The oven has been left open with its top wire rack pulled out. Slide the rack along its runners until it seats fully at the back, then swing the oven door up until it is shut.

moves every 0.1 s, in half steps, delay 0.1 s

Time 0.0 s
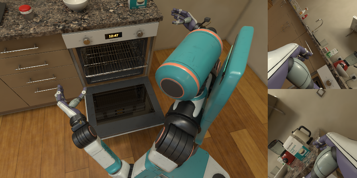C557 R560632465401495510511495599093t515490622i521603619m504605623r487605619l472601598e626704393 L434649347511492599599496489093t515510622i521397619m504395623r487394619l472399598e503711266

hold
Lt507496501i500497499m500499500
Lt534477501i501491496m500490498r500496499
Lt556447489i503477487m500481494r498486493l497496497
Lt550423469i505471479m500466482r497476485l494491493
Lt513415455i504475479m500470481r496471477l491485487
Lt485438464r497479481l492486485
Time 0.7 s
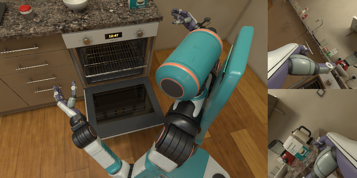C557 R560632465401495510511495599093t515490622i521603619m504605623r487605619l472601598e626704393 L434649347511492599599496489062t579445603i525369602m504366611r485375609l467392594e503711266

Lt478468482i501497497m501490490r499494494l496495494
Lt487490496i500504504r499499499l498498497
Li499516512m500505504r500504504l499500501
Lt502502501i498533515m500526516r501517511l501507506
Lt503503502i498541510m500538516r503536515l503522513
